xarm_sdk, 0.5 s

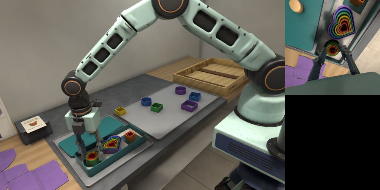R 419 426 44, -1 -1 -100, -78 -63 1, 51. Base. Camera -110 632 535, 67 -60 -44, -68 -73 -6
arm.set_servo_cartesian([419.5, 426.2, 43.7, 179.4, -0.2, -51.3])
arm.set_gripper_position(312)
base.move(0.0, 0.0, 0.0)

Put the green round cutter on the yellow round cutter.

arm.set_servo_cartesian([419.9, 426.1, 42.6, 179.5, -0.2, -51.3])
arm.set_gripper_position(380)
